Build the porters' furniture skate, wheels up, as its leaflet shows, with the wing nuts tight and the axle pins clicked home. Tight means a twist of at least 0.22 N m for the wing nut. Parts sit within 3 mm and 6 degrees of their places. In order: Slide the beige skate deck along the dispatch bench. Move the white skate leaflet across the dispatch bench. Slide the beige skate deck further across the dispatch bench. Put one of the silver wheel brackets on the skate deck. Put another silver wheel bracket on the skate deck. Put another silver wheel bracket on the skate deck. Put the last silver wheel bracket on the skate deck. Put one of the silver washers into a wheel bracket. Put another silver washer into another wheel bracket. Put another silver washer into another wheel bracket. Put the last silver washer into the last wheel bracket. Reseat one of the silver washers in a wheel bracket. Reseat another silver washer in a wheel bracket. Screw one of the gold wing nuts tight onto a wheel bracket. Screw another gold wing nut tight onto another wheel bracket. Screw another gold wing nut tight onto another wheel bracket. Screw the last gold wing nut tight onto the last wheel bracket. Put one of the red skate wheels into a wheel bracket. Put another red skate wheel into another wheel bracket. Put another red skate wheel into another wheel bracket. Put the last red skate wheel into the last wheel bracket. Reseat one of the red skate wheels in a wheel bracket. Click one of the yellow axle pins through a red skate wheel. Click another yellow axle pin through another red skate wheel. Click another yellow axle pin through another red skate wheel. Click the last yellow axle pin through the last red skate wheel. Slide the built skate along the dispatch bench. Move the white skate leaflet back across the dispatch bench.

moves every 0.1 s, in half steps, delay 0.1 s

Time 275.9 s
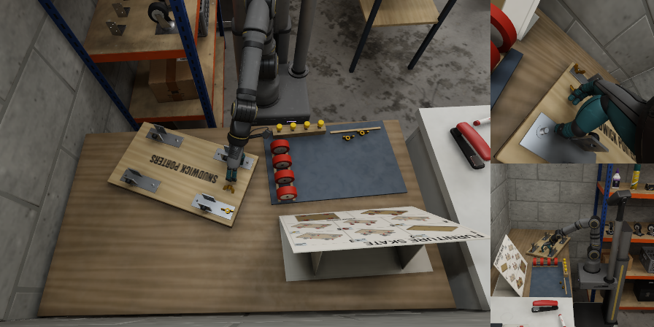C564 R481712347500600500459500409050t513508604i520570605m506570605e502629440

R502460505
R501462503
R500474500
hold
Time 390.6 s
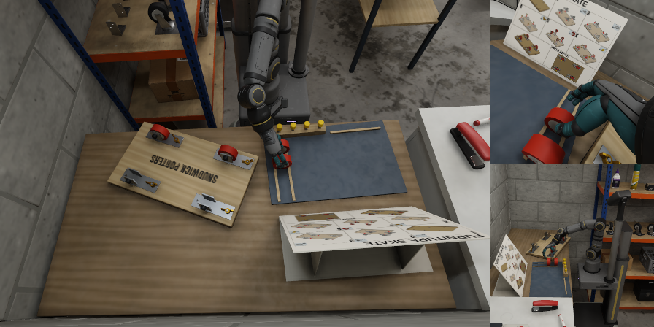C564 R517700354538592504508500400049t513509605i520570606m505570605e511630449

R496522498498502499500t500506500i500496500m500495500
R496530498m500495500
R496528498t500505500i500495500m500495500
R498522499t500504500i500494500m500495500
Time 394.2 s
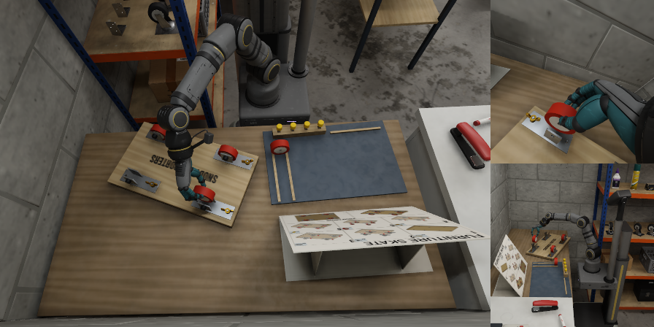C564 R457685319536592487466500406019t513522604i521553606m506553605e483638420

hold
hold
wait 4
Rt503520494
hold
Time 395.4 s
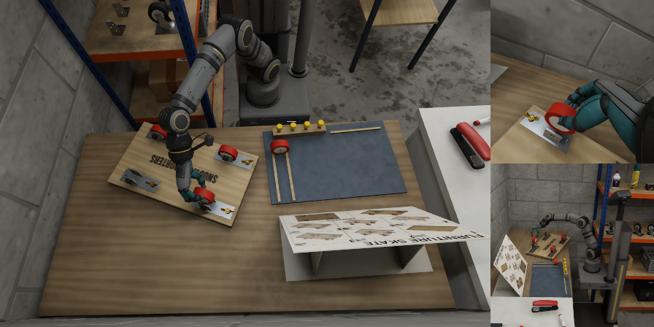C564 R457687318536592486464500407019t513522604i521553606m506553605e483638419

R498532499
R500542500
R500544500
R500544500
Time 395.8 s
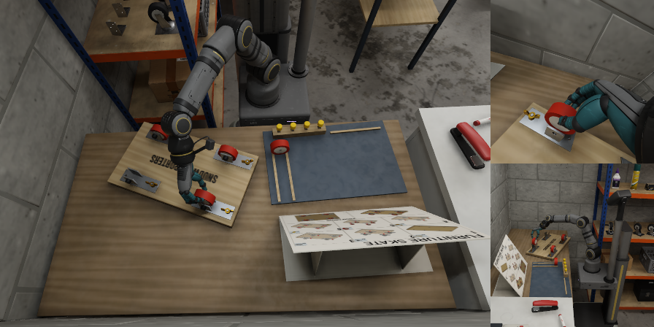C564 R457691318537592486462501407019t513522604i521553606m506553605e483638419

R500542500
R500538500
R500530500
R500520500
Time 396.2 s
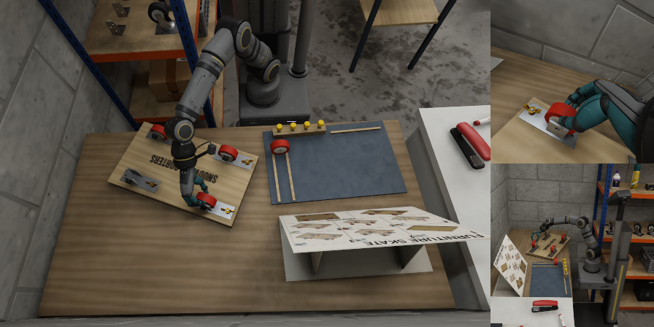C564 R457698318537592486462501407019t513522604i521553606m506553605e482639418

hold
hold
hold
hold
R501500498t502510498i499495499m499496499
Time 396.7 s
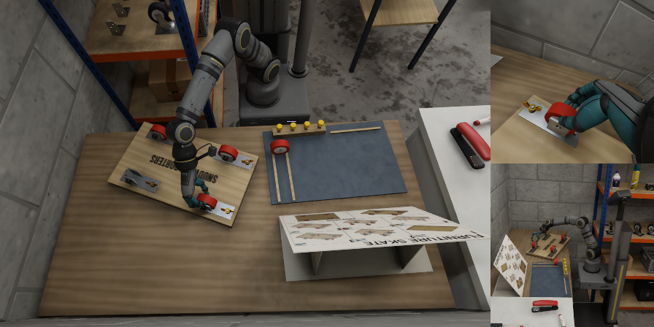C564 R457700318537592486462501407019t513522604i521553606m506553605e481639418

Rt499500500i500499500m500499500
Rt500499500i500501500m500501500
Rt500499500i500501500m500502500
Rt500499500i500502500m500502500
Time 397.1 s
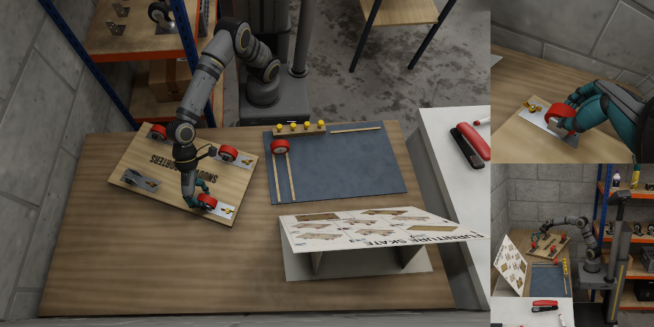C564 R457700318537592486462501407022t513519605i521554606m506555606e481639418

R500496500t500498500i500503500m500503500
R500478500t500493500i500510500m500508500
R504458500501500503500t500488500i500514500m500513500
R527446500505494516500t500492500
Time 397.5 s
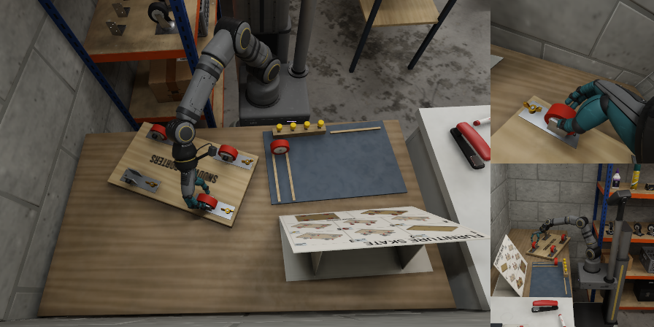C564 R457698318537592486462501407033t513515605i521561606m506561606e481639418

R560448502509488534500i499506499
R603462506516478556500
R638478513520470574500
R655488531520466583500
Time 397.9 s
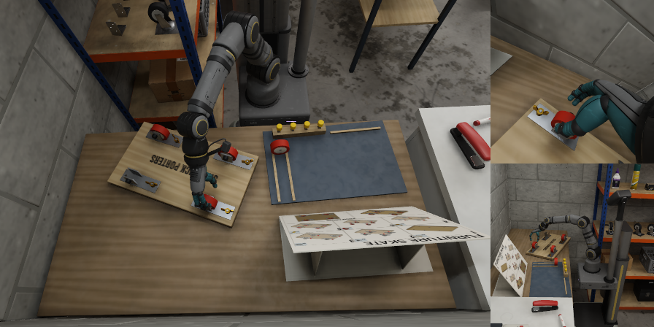C564 R466692319521598493468500405048t513509605i520569605m506569606e488636420

R659492554517466584500
R648494580512468576500
R634496602507472569500
R620498619504476561500
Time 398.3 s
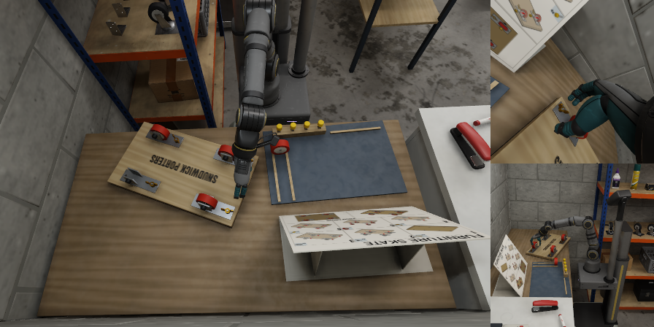C564 R490691329475597502487499401048t513509605i520570605m506569606e503630432

R613500629503478556500
R609502633504480554500
R605504636502480553500e521504599
R602512637503482551500e517508588
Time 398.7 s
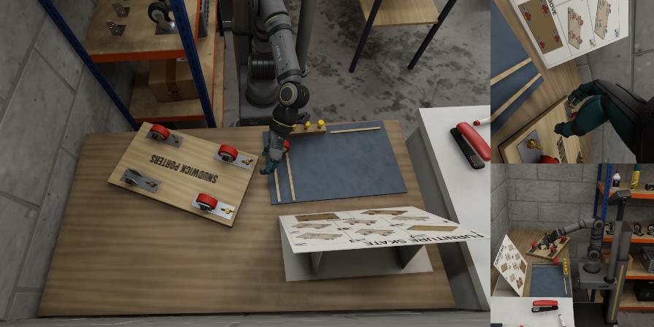C564 R507691349449586499499498400048t513509605i520570605m506569606e507629448

R593524632502482548500
R571548607500486538500
R544566575502490526500
R521558542502496514500
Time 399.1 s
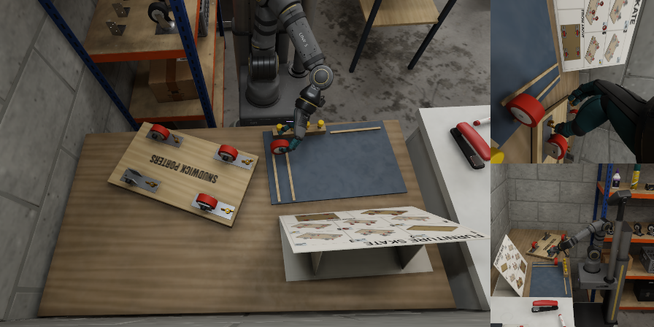C564 R519696366432573493508498400048t513509605i520570605m506569606e509630457

R509538521
hold
hold
hold
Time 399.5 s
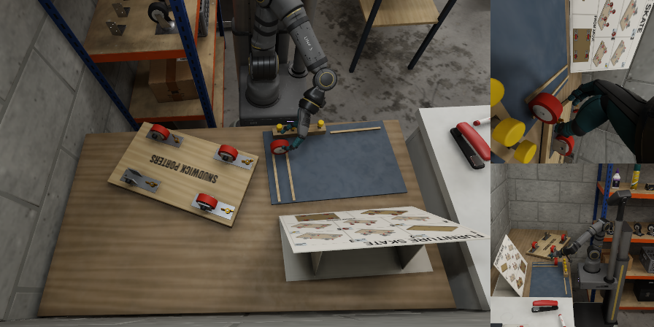C564 R520700369430571493509499400048t513509605i520570605m506569606e509630456

hold
hold
hold
R497502496
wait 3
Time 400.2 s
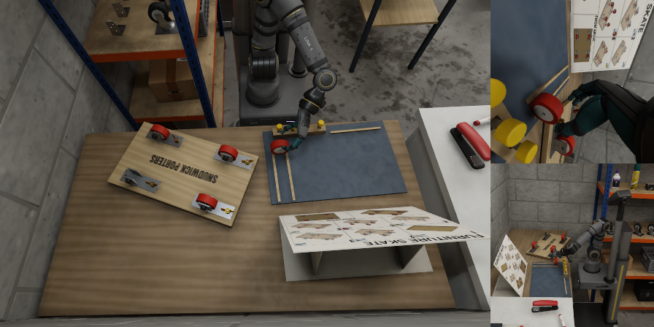C564 R520701369430571494509500400048t513509605i520570605m506569606e509630455

hold
R498510499t500506499i500495500m500495499
R497520501500498500500
R499528502t500506500i500495500m500495500
R500528500t500504500i500495500m500496500
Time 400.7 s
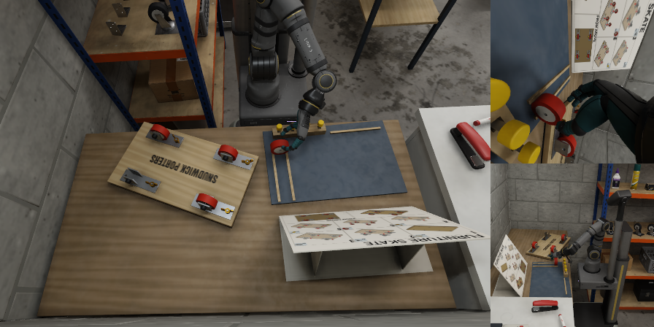C564 R520702369430571493509500400039t513514604i520565605m505565605e509630455

R500520500t500504500i500495500m500496500
Rt500504500i500495500m500495500
R498506499i500495500m500495500
Rt500503500i500496500m500496500
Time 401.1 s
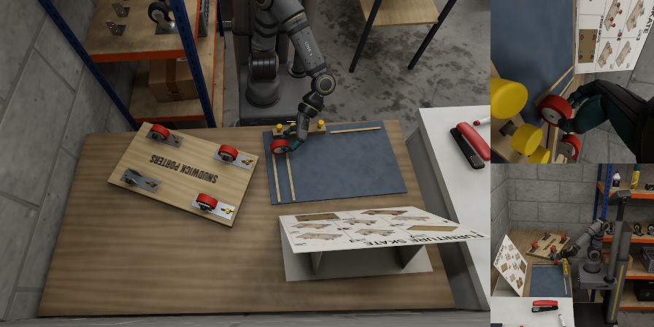C564 R520705369430571493509500400028t513519604i520559605m505559605e509630453

Rt500504500i500496500m500495500
Ri500495500m500495500
Rt499504500i500495500m500495500
Ri500499500m500499500
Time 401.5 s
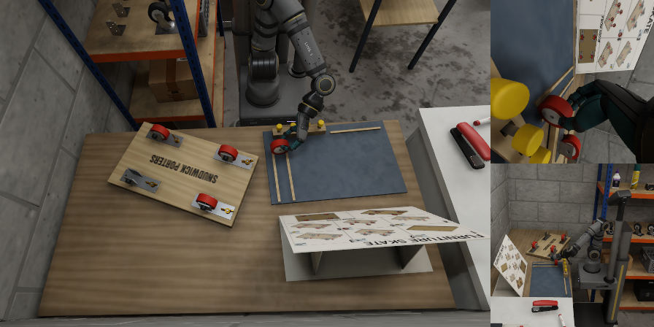C564 R520706369430571493509500400022t513521605i520554606m505554605e509630452

Rt501511497i499497498m500497498
Rt502518495i499494498m499493497
Rt502519494i499492497m499492496
Rt502518494i499490497m499490496
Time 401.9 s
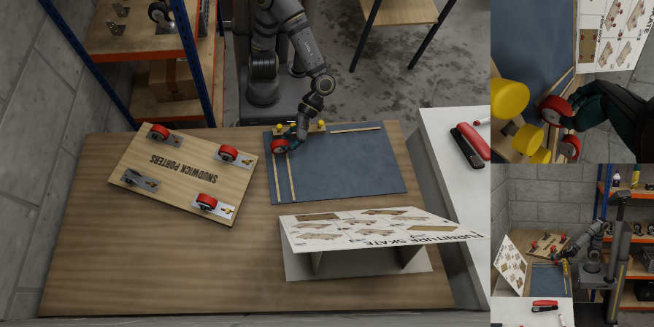C564 R520706369430571493509500400019t513523604i520555605m505555605e509630452

Rm500490496
hold
R499494497
R494474495
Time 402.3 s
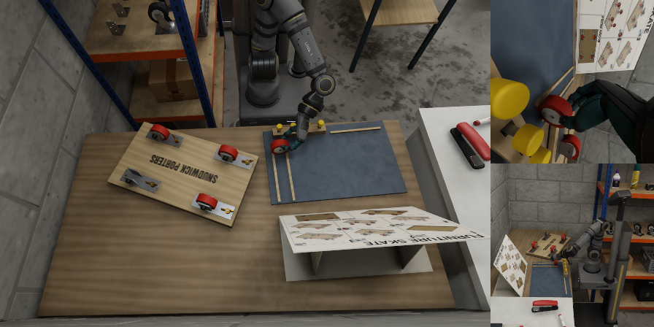C564 R520706369430571493509500400019t513523604i520555605m506555605e509630452

R486446488501502498500
R466410473501504498500
R445382458502506496500
R417374443501508494500
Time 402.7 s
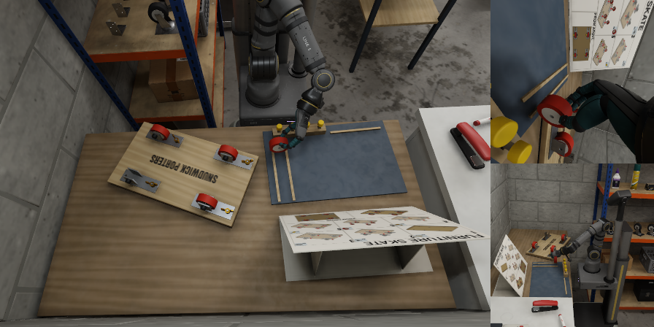C564 R518698367430571494508500400019t513523604i520555605m506554605e509630456

R389384435500510491500
R364416431498512490500
R345448430499514488500
R334474429499514488500
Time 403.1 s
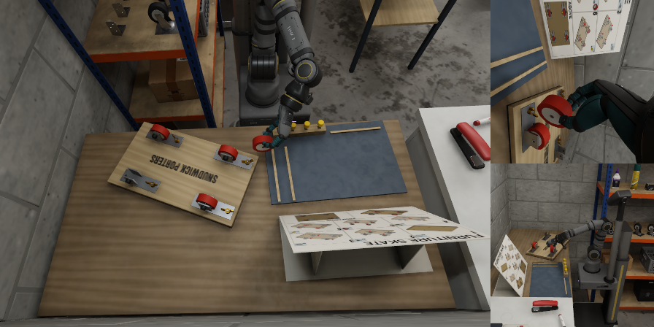C564 R502681358434575498503500400019t513523604i520555605m506554605e508630459

R327488430499514488500
R325496429499514488500
R324498431498514487500
R324500431498516487500
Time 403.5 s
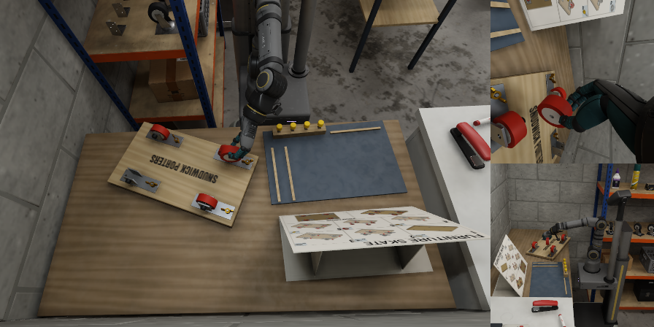C564 R474679346440580504495501400019t513523604i520554605m506554605e505629448

R322500434497516489500
R319500444498516487500
R317500456498516487500
R314500475497518485500
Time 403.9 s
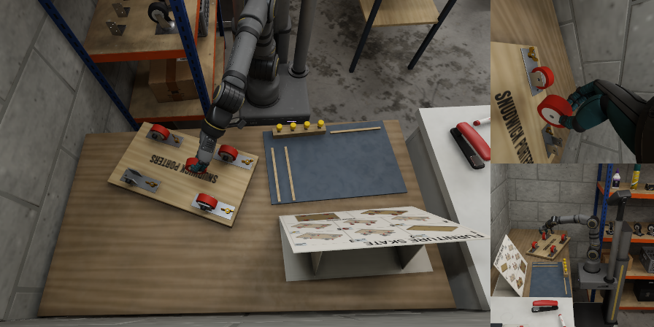C564 R451679338445583507487500401019t513523604i520554605m506554605e502629437

R314500493495520484500
R313500508495520484500
R315500518493522483500
R314500523494522481500
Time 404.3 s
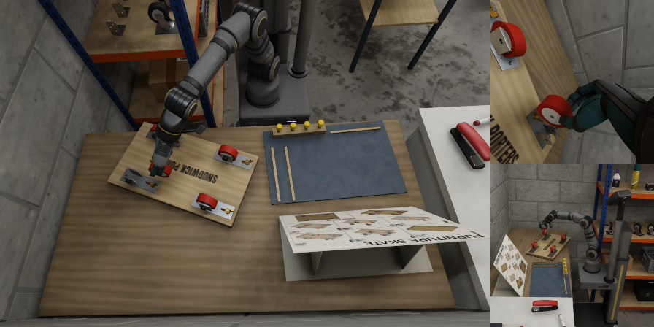C564 R423679337454588511477500403019t513523604i520554605m506554605e493633424

R322504525493520483500
R360528522496516487500
R406550516496510491500
R451548508
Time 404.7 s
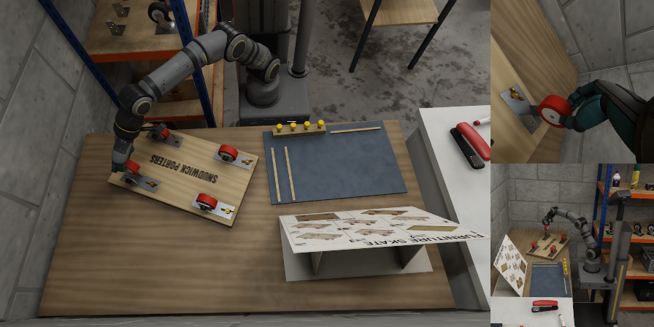C564 R398681341463592513467501405019t513523604i520554605m506554605e478642415

R478532504
R493514501
hold
hold
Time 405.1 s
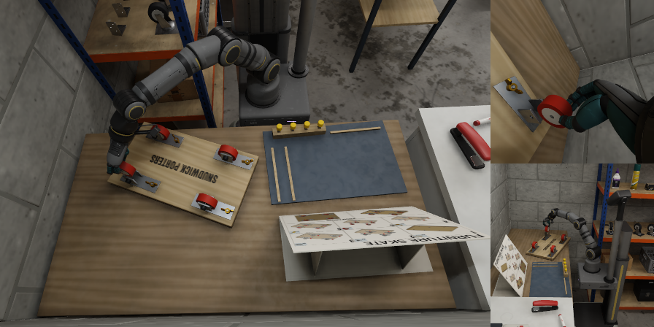C564 R394686341464593513466500406019t513523604i520554605m506554605e474645414

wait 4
R502498501
hold
hold
hold
R503502499
R504508497501500498500
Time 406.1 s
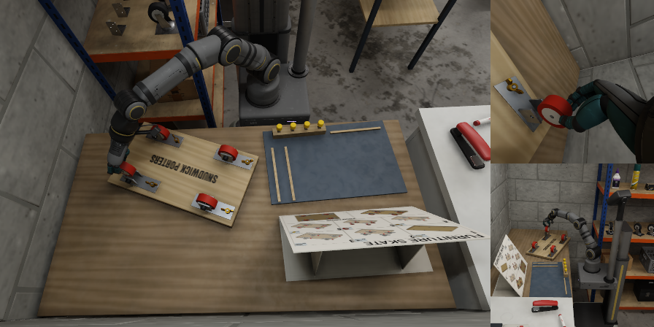C564 R394686342464592513466500406019t513523604i520554605m506554605e475644414

R504520497
R501532498
R501540498
R500544500
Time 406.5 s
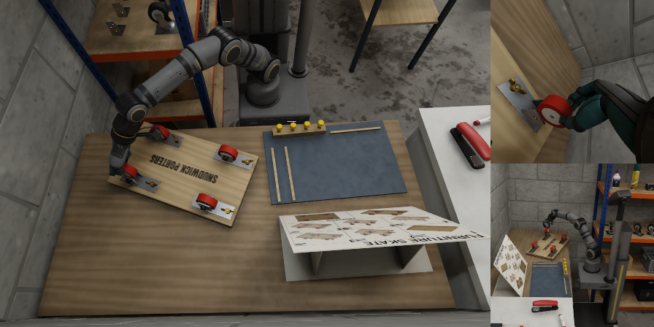C564 R394690341465593513466500406019t513523604i520554605m506554605e475645414

R500544500
R502542501
R501536498
R503530499
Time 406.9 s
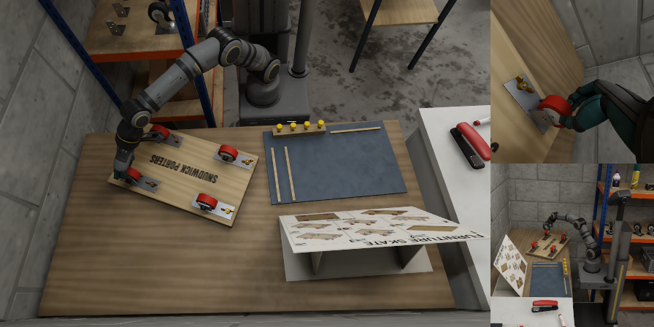C564 R394697341465593513466501406019t513523604i520554605m506554605e474645414

R501520498
hold
hold
hold
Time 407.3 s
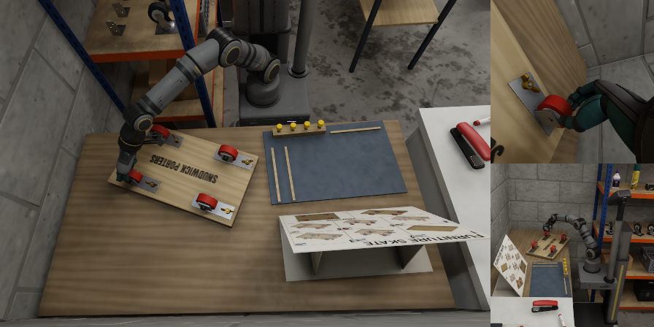C564 R395699341465593513466501406019t513523604i520554605m506554605e474645414

hold
Rt501514496i499493498m499493497
Rt500505499i500498499m500497499
Rt500499500i500501500m500501500
Rt500499500i500501500
Rt500499500i500502500m500502500
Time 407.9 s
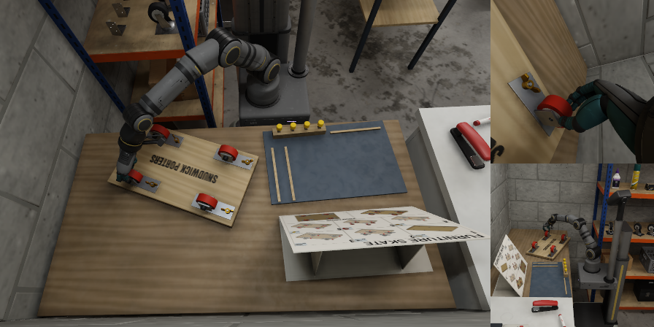C564 R395699341465593513466500406023t513521604i520556605m506556605e474645414

R500496500t500498500i500502500m500502500
R500478500t500495500i500506500m500506500
R503458504498500499500t500490500i500510500m500511500
R510436523497500494500t500492500m500509500
R519428550495500488500
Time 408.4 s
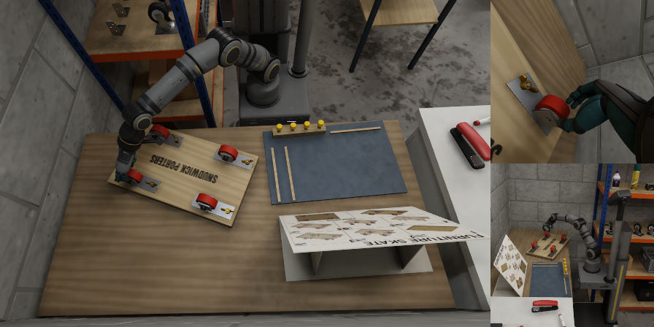C564 R395696342465593513466500406038t513514604i520564605m506564605e475644415

R532440589493500478500
R543462620491500470500
R553482640489502465500
R557494650488500462500
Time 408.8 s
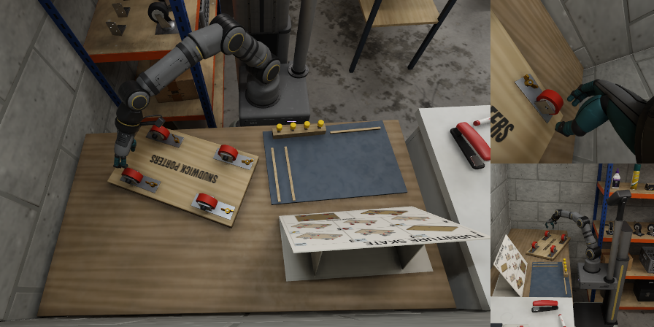C564 R398688352473596510466500406043t513511604i520567605m506567605e478639422

R561498651488500462500
R557506645488500462500
R545528612491500470500
R529548574
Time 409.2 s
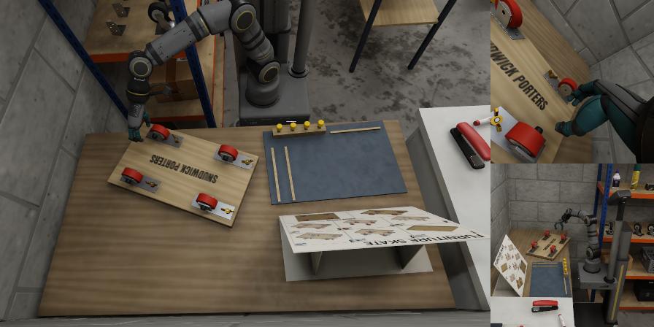C564 R409688376493600503466500406044t513511604i520567605m506567605e488631437

R515548537497500489500
hold
hold
R502506501
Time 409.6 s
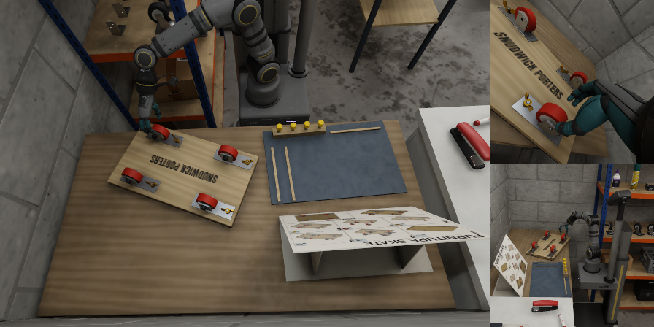C564 R412694383499600500466500406044t513511604i520567605m506567605e489631438

hold
hold
R501510498t500503500i500497500m500497500
R501520498501500498500t500506500i500495500m500495500
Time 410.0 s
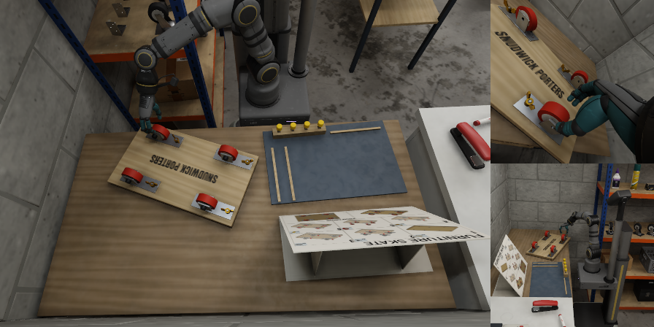C564 R412694383500600500465500406044t513511604i520567605m506567605e489631438

R501528498m500495500
R500530500t499505500i500496500m500495500
R500522500t499504500i500496500m500495500
Rt500504500i500496500m500495500
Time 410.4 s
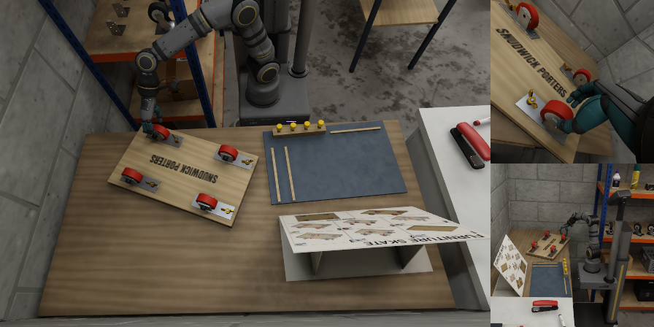C564 R412698383500600501465501406033t513517604i520562605m506562605e488631438

Rt500504500i500496500m500495500
Rt500504500i500496500m500495500
Rt500504500i500496500m500495500
Rt500505500i500496500m500501500
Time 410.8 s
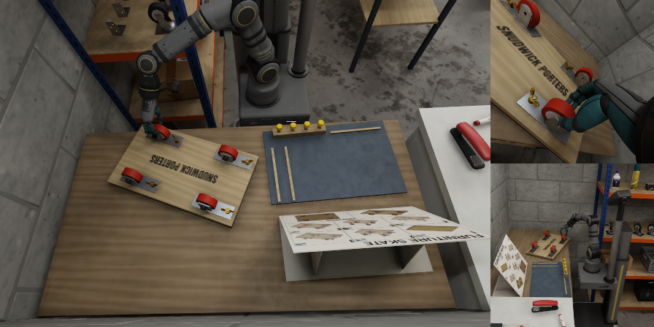C564 R412699383500600501465501406022t513521605i520557605m506556606e487631438

Rt500501499i499500500m500499499
Rt501508498i499497499m499495498
Rt502515496i499494498m499491497
Rt502519494i499491497m499489496
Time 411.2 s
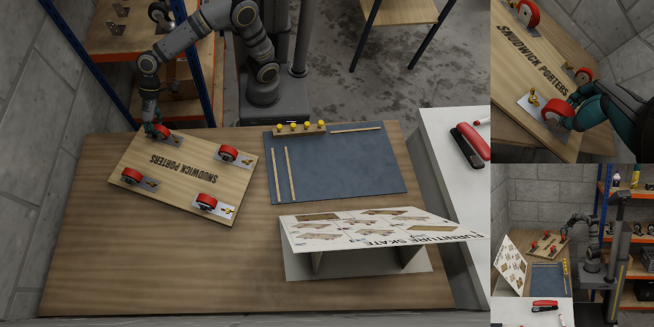C564 R412699383500600501465501406021t513522604i520556605m506556605e487631438

hold
Ri499491498
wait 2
R499498497
R498496499
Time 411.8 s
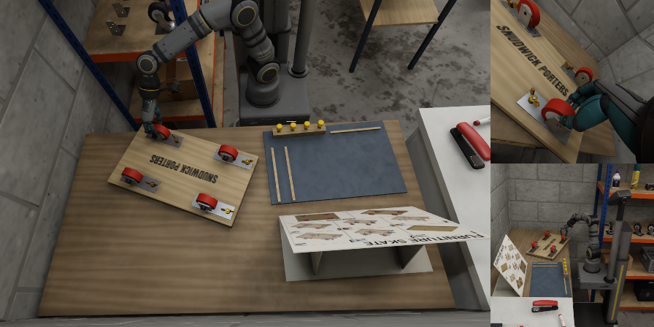C564 R412699383500600501465501406019t513524604i520555605m505555605e487631438

R490494502
R484496505
R484500505
R489504503
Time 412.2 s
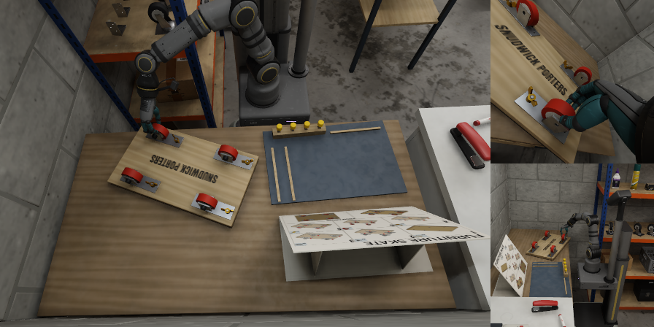C564 R411699384500600501465501406019t513524604i520555605m505555605e487632438

hold
hold
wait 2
Rt502527489i498486495m500485494
Rt504536481i497481492m499481490e502500492
